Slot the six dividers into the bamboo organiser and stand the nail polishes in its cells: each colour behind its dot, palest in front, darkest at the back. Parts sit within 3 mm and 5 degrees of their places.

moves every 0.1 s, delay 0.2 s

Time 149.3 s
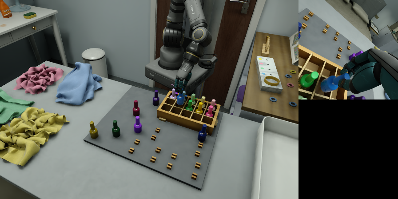C539 R535627427500600500430500429008t512530604i520550605m506551605e535544515

hold
R500504500500500502500
R501510501500500503500
R501522501500500503500
R500530501
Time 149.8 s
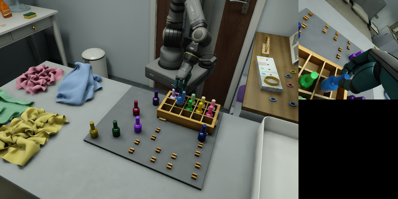C539 R535628427499600500430500429008t512530604i520550605m506551605e535544515

R500529500
R500521500
R499511500
hold
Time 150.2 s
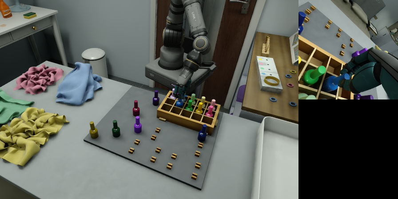C539 R536636427497600500430498429008t512530604i520550605m506551605e534544509

R499501500
hold
hold
R499501500t501507498i499497499m499496498
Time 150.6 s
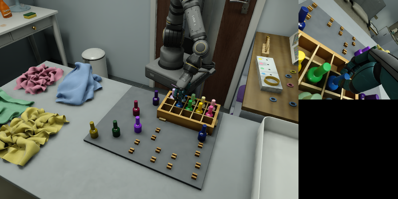C539 R536639427497600500430498429008t512530604i520550605m506551605e534544507

Rt500502500i500499500m500499500
Rt500499500i500501500m500501500
R498500500t500499500i500502500m501502500
R499492500t500499500i500502500m500503500
R498482500t500498500i500503500m500503500
